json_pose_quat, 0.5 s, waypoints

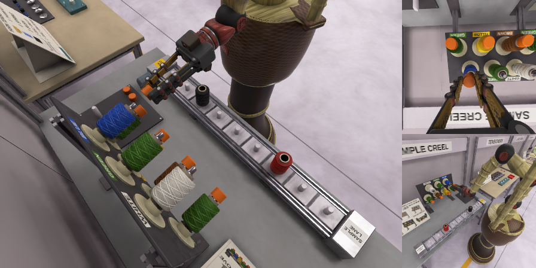R 578 310 376, 93 29 -25, -30 95 -1, 31. Base. Camera 617 723 820, -19 -47 -86, -91 41 -2
{"arm": {"position": [0.578, 0.310, 0.376], "rotation": [0.606, -0.122, 0.781, 0.089], "gripper": 0.031}, "base": [0.000, 0.000, 0.000]}

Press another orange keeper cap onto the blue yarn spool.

{"arm": {"position": [0.581, 0.318, 0.382], "rotation": [0.620, -0.119, 0.769, 0.099], "gripper": 0.018}}
